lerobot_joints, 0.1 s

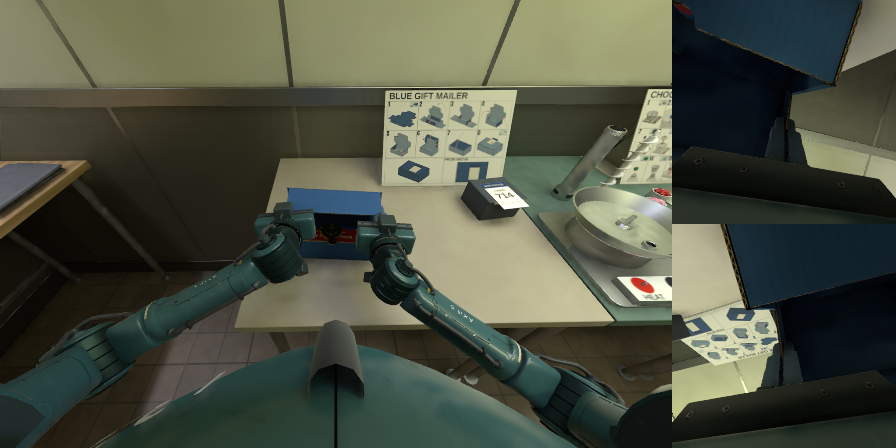R joints 19 23 -51 115 -38 -65 68, 525 -99 129, 99 -2 -17, 3 100 5, 2. L joints 33 27 -58 117 -21 -80 69, 531 104 137, 94 6 -33, -8 100 -5, 2. Torso joints 405. Base. Head 0 46. Camera 110 0 514, 70 0 -72, 0 -100 0
{"right_j1.pos": 19.5, "right_j2.pos": 23.4, "right_j3.pos": -50.6, "right_j4.pos": 115.5, "right_j5.pos": -38.4, "right_j6.pos": -64.7, "right_j7.pos": 68.1, "right_grip.pos": 2, "left_j1.pos": 32.7, "left_j2.pos": 26.8, "left_j3.pos": -58.0, "left_j4.pos": 117.1, "left_j5.pos": -21.4, "left_j6.pos": -79.6, "left_j7.pos": 69.5, "left_grip.pos": 2, "t1.pos": 405.1, "forward.pos": 0.0, "left.pos": 0.0, "turn_left.pos": 0.0, "pan.pos": 0.0, "tilt.pos": 45.7}

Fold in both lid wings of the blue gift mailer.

{"right_j1.pos": 16.4, "right_j2.pos": 24.0, "right_j3.pos": -51.9, "right_j4.pos": 112.2, "right_j5.pos": -48.2, "right_j6.pos": -60.6, "right_j7.pos": 75.0, "right_grip.pos": 0, "left_j1.pos": 27.4, "left_j2.pos": 29.1, "left_j3.pos": -62.1, "left_j4.pos": 114.7, "left_j5.pos": -38.4, "left_j6.pos": -72.4, "left_j7.pos": 79.4, "left_grip.pos": 0, "t1.pos": 405.9, "forward.pos": 0.1, "left.pos": -0.2, "turn_left.pos": 0.0, "pan.pos": 0.0, "tilt.pos": 45.7}
